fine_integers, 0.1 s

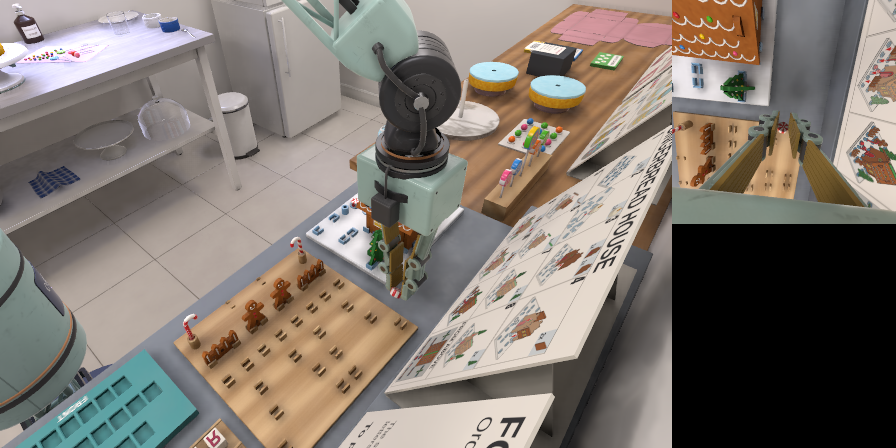R 552 -645 966, 0 0 -100, -2 -100 0, 19. Base. Camera 178 -880 1494, 52 53 -67, 67 -74 -6
55207,-64469,96567,31375,-361,38,1877,0,0,0

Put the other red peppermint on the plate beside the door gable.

56120,-62549,100067,31047,-1578,448,1623,14,-4,3
